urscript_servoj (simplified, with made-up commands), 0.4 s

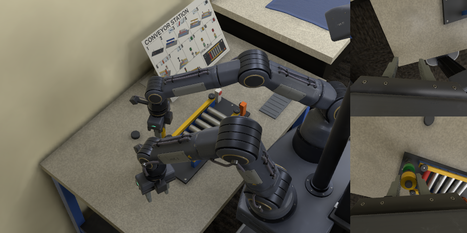R joints -50 73 -24 52 8 70 12, 508 172 179, -1 0 -100, 40 -92 0, 35. L joints 12 7 -14 117 -22 49 -33, 336 378 216, 0 0 -100, -36 -93 0, 48. Torso joints 580. Base. Camera -192 850 1447, 43 -47 -77, -76 -65 -3
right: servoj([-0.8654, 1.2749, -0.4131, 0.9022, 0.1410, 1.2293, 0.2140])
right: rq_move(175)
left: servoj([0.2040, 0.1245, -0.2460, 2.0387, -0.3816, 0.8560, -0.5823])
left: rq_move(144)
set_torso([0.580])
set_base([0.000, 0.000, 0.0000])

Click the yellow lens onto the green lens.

right: servoj([-0.8549, 1.3023, -0.4087, 0.9002, 0.1415, 1.2011, 0.2122])
right: rq_move(254)
left: servoj([0.2045, 0.1252, -0.2462, 2.0380, -0.3809, 0.8560, -0.5832])
